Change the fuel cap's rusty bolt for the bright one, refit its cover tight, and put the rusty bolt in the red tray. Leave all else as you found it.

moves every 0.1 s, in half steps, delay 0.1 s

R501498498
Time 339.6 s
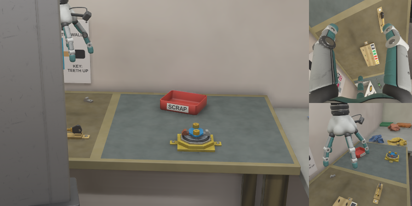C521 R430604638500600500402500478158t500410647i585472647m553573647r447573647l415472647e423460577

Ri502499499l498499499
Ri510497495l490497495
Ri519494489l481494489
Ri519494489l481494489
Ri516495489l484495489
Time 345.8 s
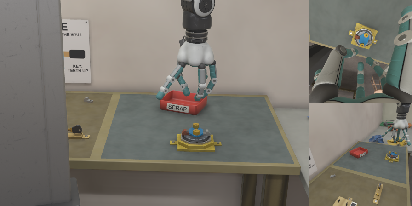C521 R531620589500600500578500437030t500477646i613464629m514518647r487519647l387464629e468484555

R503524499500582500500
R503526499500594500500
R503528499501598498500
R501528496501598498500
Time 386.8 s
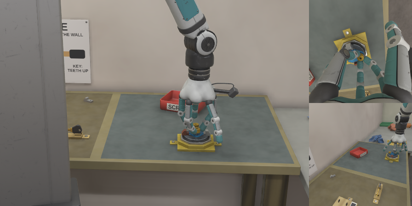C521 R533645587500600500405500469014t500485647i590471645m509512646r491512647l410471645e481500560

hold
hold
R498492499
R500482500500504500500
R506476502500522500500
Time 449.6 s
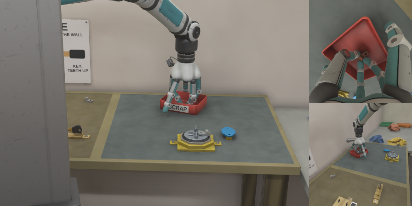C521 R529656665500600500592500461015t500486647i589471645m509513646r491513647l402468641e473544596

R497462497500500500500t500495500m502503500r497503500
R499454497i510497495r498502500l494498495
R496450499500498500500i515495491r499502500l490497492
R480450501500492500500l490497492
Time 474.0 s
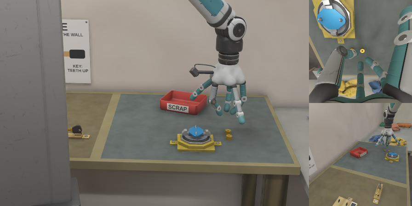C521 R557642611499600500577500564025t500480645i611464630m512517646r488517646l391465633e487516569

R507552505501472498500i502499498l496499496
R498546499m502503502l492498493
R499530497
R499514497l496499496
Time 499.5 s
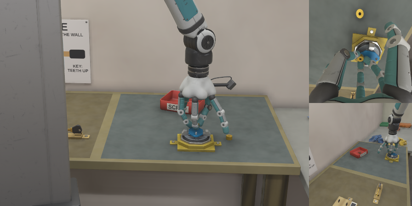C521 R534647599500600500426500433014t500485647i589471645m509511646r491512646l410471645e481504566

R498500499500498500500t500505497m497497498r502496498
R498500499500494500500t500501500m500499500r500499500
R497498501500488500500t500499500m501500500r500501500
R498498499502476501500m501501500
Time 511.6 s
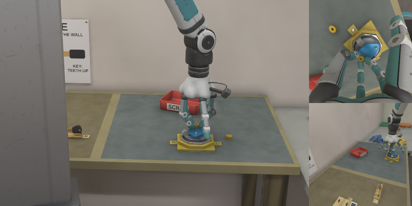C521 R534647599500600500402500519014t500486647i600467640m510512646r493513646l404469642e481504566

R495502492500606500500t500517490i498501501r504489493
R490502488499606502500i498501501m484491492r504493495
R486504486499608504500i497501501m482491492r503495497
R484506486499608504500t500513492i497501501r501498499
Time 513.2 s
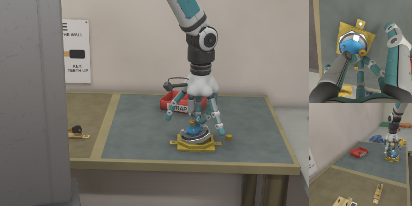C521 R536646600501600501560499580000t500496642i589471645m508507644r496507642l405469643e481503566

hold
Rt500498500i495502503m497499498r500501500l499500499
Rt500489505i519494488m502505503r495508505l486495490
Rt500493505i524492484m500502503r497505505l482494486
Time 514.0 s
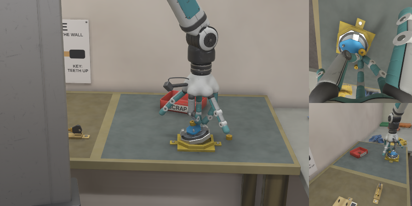C521 R536646600501600501560498580006t500494642i611464630m508509647r492512647l389464631e481503566

Rt500497504m495496501r503495499
Rt500498504m495495502r504495501
Rt500498503r505494501
Rt500499503m495496499
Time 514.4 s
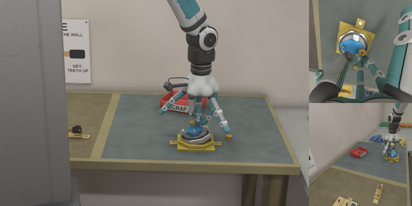C521 R536646600501600501560498580000t500496644i612463629m507507650r493509648l387463629e481503566

Rt500499500i500500501m492492495r506493496
Rt500505496i496501504m489488492r510488492l503501503
Rt500511492i494502505m486484489r513484489l506502506
R494502498497498503500t500509494i493502506m488487491r512487491l508502507
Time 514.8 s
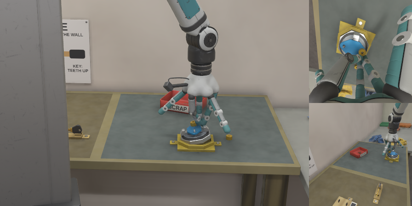C521 R536646600501600501560498580000t500496644i613463629m506504650r494506650l388463630e481503566

R496502499t500511493i492503507m486485489r513486490l507502506
R499502497i495502504r513486490l506502505
R501500498r513485490l506502504
R501500498500500500500t500512493i498501501
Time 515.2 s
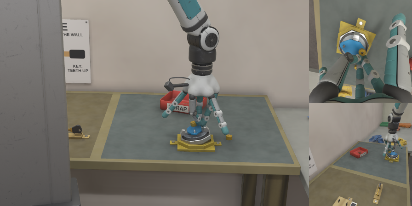C521 R537646600500600500560500580000t500496644i602467638m506503650r494504650l396466637e481504566

R503498497l503501502
R503498497i499500501l505502503
R503498499i496501502l506502503
Ri495501503l504502503
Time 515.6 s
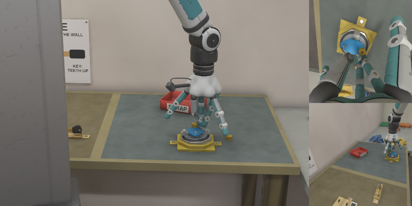C521 R538646599500600500560500580000t500496645i600468640m506503650r494504650l401468640e482505566

Ri497501502l504501502
Ri497501502l504501502
Rm486486490l501500501
R496494499i499501501l502501501
R496490499
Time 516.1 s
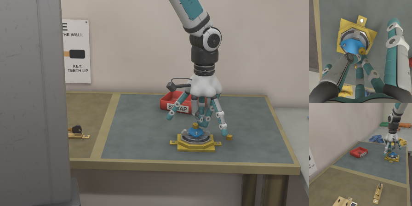C521 R538646599500600500560500580000t500496645i595469643m506503650r494504650l408470644e482505566

R496486499t500508494i503499498m488490493r511489492l499500499
R498484499t500497499i510497493m496501497r503500496l490497494
R491486497t500486501i511496492m504511497r495510497l481494487
R480490497t500484502i515495488m506514498r494512498l483494488
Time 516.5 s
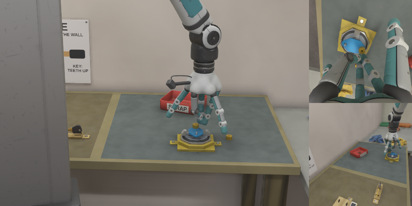C521 R538644599500600500560500580000t500495644i597469642m507503650r494504650l406469643e481503565

R475492498m505512497r492515500l488496490
R477494498m505509499r496508499
R485496499l496499496
hold
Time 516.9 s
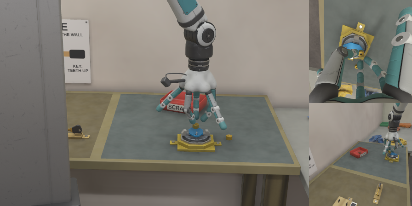C521 R534642599500600500560500580024t500480646i611464631m511515646r488517648l391464632e479501565

R498498499
Rl497499497
Ri501500499
R498504499l496499496
R498512499
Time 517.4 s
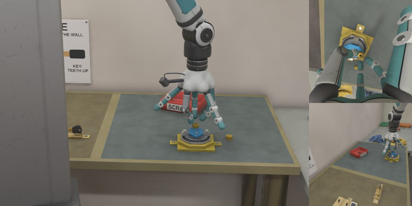C521 R533642599500600500560500580026t500479647i612464629m513517646r488517646l390464632e479500565

R500516500
R500516500l498499497
R499512497
R499506497l497499497
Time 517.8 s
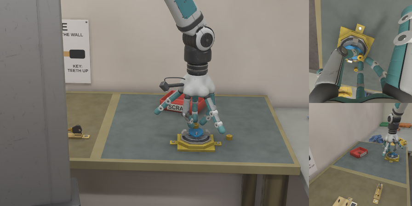C521 R533646599500600500560500580026t500479647i613464629m513517646r488517646l390465632e480503566

Rt500504500m498497500r502497500
Rt500505500m497497500r503496500
Rt500505500m497497500
Rt500505500m497496500r503496500
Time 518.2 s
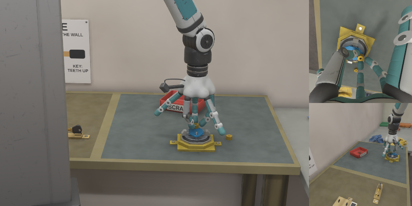C521 R533647599500600500560500580020t500483647i613464629m511515646r490515647l390464632e480503566

Rt500505500m497496500r500499500
Rt500500499m497496500
Rt500504497i499500501m498497498r503496497l498499498
Rt500509494i495501505m496494495r506492495l501500500
Rt500512494i494502505m495493494r507490494l504501504
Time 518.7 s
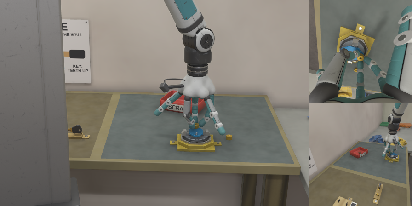C521 R533647599500600500560500580016t500485647i613464629m509513648r490514647l390464632e480503566

Ri494502505r507491495l506502505
R498498499500512500500t500510495i494502505l506502505
R498500499500532500500i494502505l505502504
R498500499500550500500i494502505m494493496l505502503
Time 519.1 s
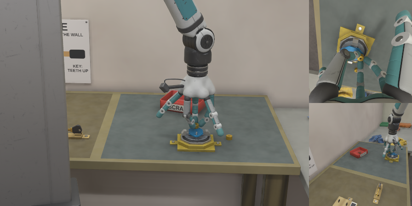C521 R533647599500600500562500578014t500486646i606466635m509513646r491513647l395466636e480503566

R498500499500564500500t500511494i494502504m493493495r506490494l503501502
R498500499500560500500t500512493i494502504m492492494r507489493
R498500499500546500500t500514492m491491493r507488492l504501503
R498500499500528500500t500513492i495502503m491492493
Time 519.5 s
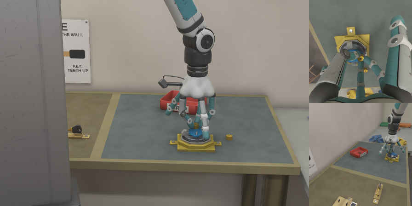C521 R533647599500600499589500546014t500486646i599468640m510512646r491513647l400468640e480503566

Rt500509495m493495496r505491495l503501502
Ri496501502l499500499
Rt500510495i497501502m492495496
Rt500512493i497501501m491493494r506489493
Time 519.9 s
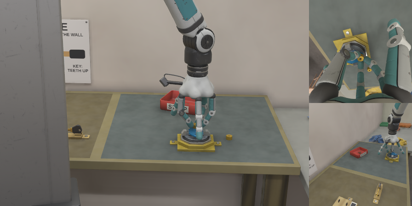C521 R533647599500600499594500535014t500486646i595470643m510512646r491513647l404469643e480504567

R499500497500508500500t500513492m490491493r507487492
R499500497500518500500t500514492l495498497
R498500499501522498500i497501501
R496498499501522498500t500513492
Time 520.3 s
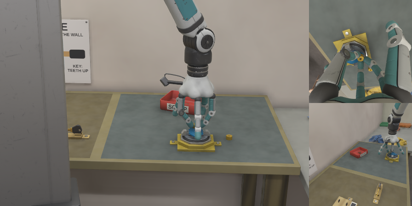C521 R533647599500600499596500529014t500487646i591471644m509512646r491513646l405469643e481504566

R496498499500516500500m490492493
Rt500511493m491493494r507489493
Rt500513492m490492493r507488492
Rr507487492
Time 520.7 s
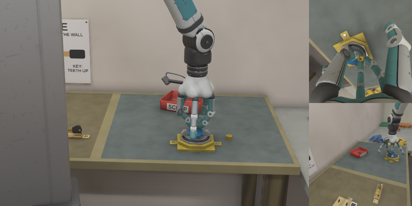C521 R533647599500600499598500518014t500487646i589471645m509512646r491513647l402468641e480503566

hold
R499500497500518500500t500513493
R499500497500542500500
R499498497500552500500
R496498499500550500500
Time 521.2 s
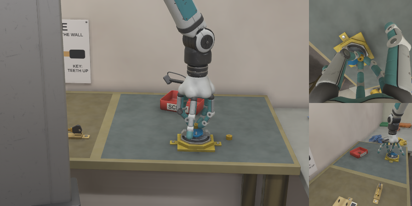C521 R533647599500600499600500504014t500487646i589471645m509512646r491513646l401468641e480503566

R496498499500534500500
R499500497500516500500
hold
R496498499
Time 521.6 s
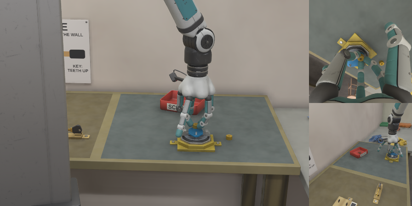C521 R533647599500600499598500478014t500487646i589471645m510513646r492513646l401468641e480504566

Rm489491492
R498498499500506500500
R499498497500516500500
R499498497501522498500
R496498499501522498500
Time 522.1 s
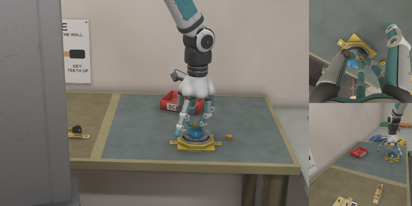C521 R533647599500600499596500473014t500487646i589471645m510513646r492513646l401468641e480504566

R496498499500516500500m488492492r504486492
hold
hold
R499498497500512500500
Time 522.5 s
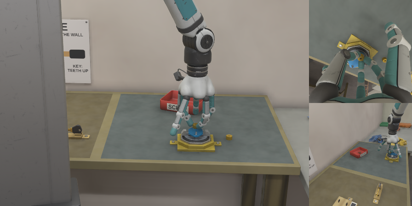C521 R533647599500600499592500462014t500487646i589471645m509513646r493513646l401468641e480503566

R499498497500522500500
R496498499500524500500
R496498499500520500500
R497498497500512500500t501513492r503485492
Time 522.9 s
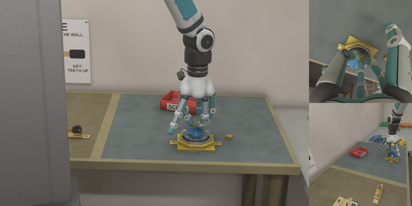C521 R533647599500600499587500451014t500487646i589471645m509513646r493513646l401468641e480503566

hold
hold
R498498499500512500500
R498498499500522500500
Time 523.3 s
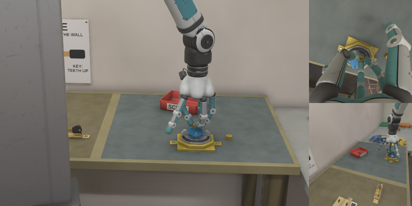C521 R533647599500600499584500446014t500487646i589471645m510513646r493513646l401468641e480503566

R497498497500524500500
R497498497501520498500
R496498499500512500500t501513493r502485493
Rt501513493
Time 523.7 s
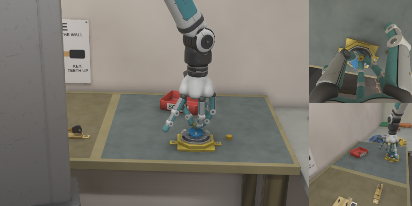C521 R533647599500600500575499434014t500487646i589471645m510512646r493513646l401468641e480503566

R497498497500502500500t501513492m487492492
Rt501513492r502484492
R497498497500502500500t501513492
R496498499500510500500t501513492
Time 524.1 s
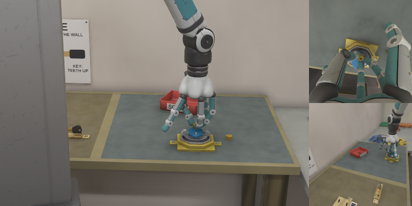C521 R533647599500600500574500432014t500487646i589471645m510512646r493513646l401468641e480503566

R496498499500520500500t501513492r501484492
R497498497500524500500t501513492
R497498497500522500500t502513492
R496498499500514500500t502513492m486493492r501484493
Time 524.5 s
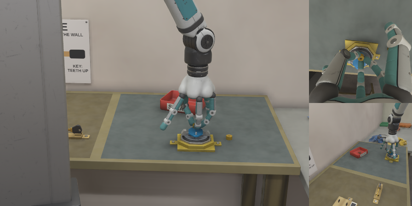C521 R533647599500600500564500423013t500487646i589471645m510512646r493513646l401468641e480503566

Rt502513492r500484493
Rt502513492
Rt502513492
R497498497500502500500t502513492
R497498497500512500500t502513492r500483492
R496498499500520500500t502513492
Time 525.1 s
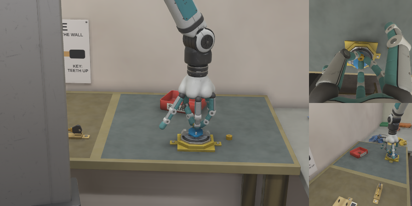C521 R533647599500600500561500420014t500487646i589471645m510512646r492513646l401468641e480503566

R496498499500524500500t502513492
R496498499500522500500t502513492
R497498497500514500500t502512493m485492492r505489494
Rt502512493m484493491r506491494
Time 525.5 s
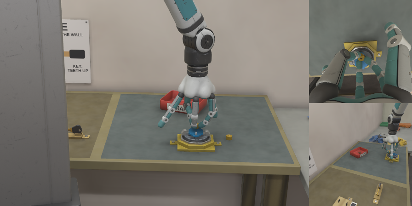C521 R533647599500600500548500412013t500487646i589471645m511513646r488509646l401468641e480503566

Rt502512493m483492491r509498497
Rt502512493m482492490
Rt501509495m490491493r506498497
Rt500503499m495498498r502499499l499500500
R499498497500498500500t500499500m500501500r499499499
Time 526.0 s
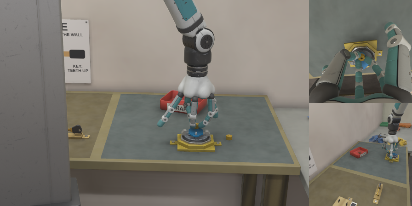C521 R533647599500600499546500411013t500487646i589471645m512512646r488506645l401468641e480503566

Rr499500500
R499498497500496500500t500499500m499501500
R498498499500494500500m499501500r499501500l501500501
R500498500500494500500t500497500m501503500r498503500
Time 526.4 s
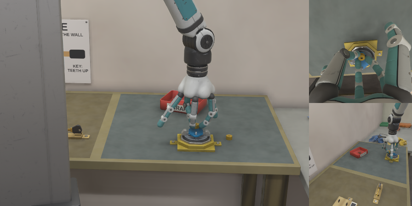C521 R533647599500600499548500412016t500485646i589471645m513514647r487506645l401468641e480503566

R500498500500490500500t500497499m501504499l501500501
R499498497500478500500t500497499
R498498499500444500500t500498500i510497495m500501500r500504501l494498496
R498496499502414501500t500499501i524492484m499501501r504506502l486495488
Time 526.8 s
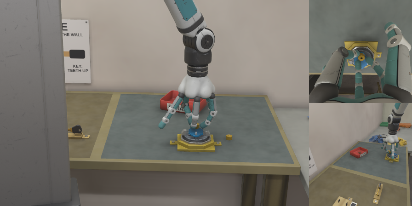C521 R533647599500600499560499420022t500482645i589471645m514517646r485509645l402468641e480503566

R498496499502432501500t500503501m497498501r506502502l486496488
R499498497500472500500m496497500
Rt500505500m496496500r504497500
Rt500505500m496495499
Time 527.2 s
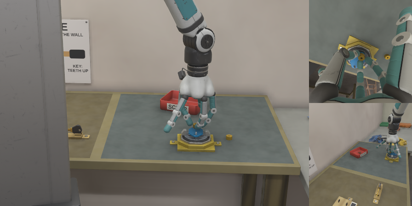C521 R533647599500600500586500449018t500484647i612464630m511516647r490512647l392465634e480503566

Rt500505500m500499499r501500499
Rt500504497i499500500m497495497r504496497l496498496
Rt500510493i496501504m493491494r508491494l498499499
Rt500515489i494502505m489486490r511486490l502500501
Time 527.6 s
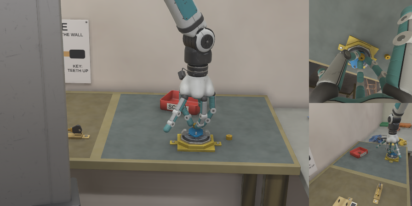C521 R533647599500600499586500449016t500487647i612464630m511515647r491512647l392465633e480503566

R500498500501514498500i494502505l505502504
R500498500501532498500i493502506l506502505
R497498501500550500500i495502504r510488491l506502505
R499498502500562500500i497501502m489488491l506502504
